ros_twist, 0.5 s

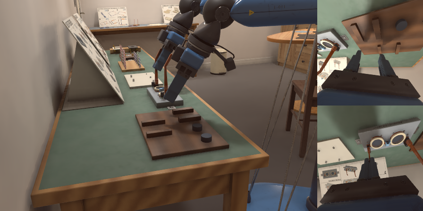R 518 -190 98, 53 0 -85, 1 100 0, 3. L 540 71 83, 45 -21 -87, 43 90 0, 52. Base. Camera 723 731 302, -20 -92 -35, -97 23 -4

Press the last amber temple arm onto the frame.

right_twist: {linear: {x: 0.000, y: 0.000, z: 0.003}, angular: {x: 0.00, y: 0.00, z: 0.00}}
right_gripper: {position: 0.024}
left_twist: {linear: {x: 0.000, y: 0.000, z: 0.000}, angular: {x: 0.00, y: 0.00, z: 0.00}}
left_gripper: {position: 0.052}
cmd_vel: {linear: {x: 0.000, y: 0.000}, angular: {z: 0.000}}
